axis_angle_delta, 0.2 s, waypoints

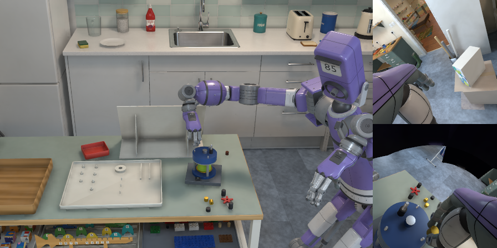R 552 -335 179, 0 0 -100, 1 100 0, 9, tips 15 35 124, 23 59 125, 6 59 125, -10 43 56. L 362 385 397, 0 0 -100, -94 -34 0, 96, tips 15 12 123, 21 -106 124, 4 -106 125, -13 -107 122. Base. Camera 1018 1305 1169, -22 -86 -47, -97 24 2

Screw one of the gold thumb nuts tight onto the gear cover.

right position: 0.0 -0.2 -1.4; rotation: 0.08 0.84 -0.54 0.4; gripper: 0.0; thumb: 0.1 1.0 -0.3; index: 0.0 -0.5 -0.2; middle: 0.0 -0.5 -0.2; ring: 0.0 -0.1 0.1
left position: 0.1 0.0 -0.1; rotation: 0.25 -0.47 -0.85 0.3
base: 0.0 0.0 0.0
